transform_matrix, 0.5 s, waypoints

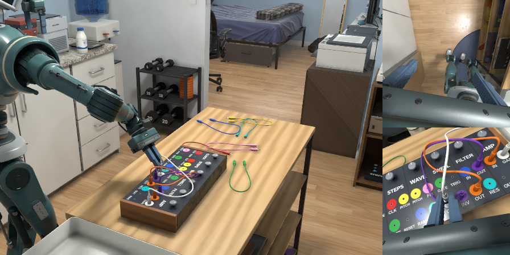R 317 -506 903, 6 -68 -73, -100 -8 -1, 10. L 330 252 1273, 0 0 -100, 0 -100 0, 110. Base. Camera -574 -1460 1621, 68 61 -41, 67 -74 1
right matrix: 0.054 -0.997 0.058 0.317 -0.725 -0.080 -0.684 -0.506 0.687 -0.005 -0.727 0.903; gripper: 0.010
left matrix: 1.000 0.001 0.001 0.330 0.001 -1.000 0.000 0.252 0.001 0.000 -1.000 1.273; gripper: 0.110
base: 0.000 0.000 0.000

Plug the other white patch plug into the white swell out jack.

right matrix: 0.058 -0.997 0.056 0.318 -0.730 -0.081 -0.679 -0.506 0.681 -0.001 -0.732 0.891; gripper: 0.000
left matrix: 1.000 0.001 0.001 0.331 0.001 -1.000 0.000 0.251 0.001 0.000 -1.000 1.273
